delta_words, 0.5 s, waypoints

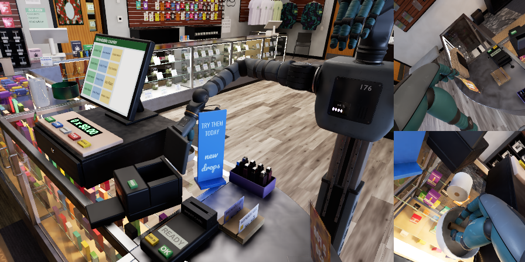R -42 494 873, 0 100 0, -68 0 -73, 4, tips 16 33 124, 16 59 125, 7 44 67, -10 41 60, -22 40 54. L 322 55 597, 0 100 0, 69 0 73, 96, tips 15 12 123, 21 -106 124, 4 -106 125, -13 -107 122, -28 -104 102. Camera 517, 1 42 91, 100 -2 0

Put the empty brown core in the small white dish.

R right 0 open 9t500494500i499506500m500500502r500500503l500500501 L right 0 tipaway 0
